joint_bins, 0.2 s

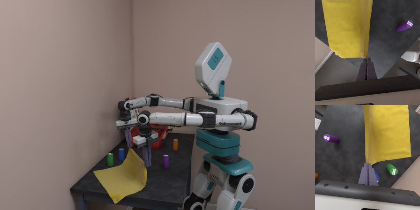R joints 98 32 -96 62 -77 94 -45, 566 -232 137, -9 7 -99, 96 -25 -11, 2. L joints 99 7 -100 46 -71 92 -42, 579 72 138, -10 -7 -99, -98 -17 11, 3. Torso joints 323. Base. Camera 1053 1092 669, -45 -87 -19, -89 46 0

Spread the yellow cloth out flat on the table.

114 125 126 120 138 139 125 10 114 123 127 117 136 142 125 12 128 128 128 128
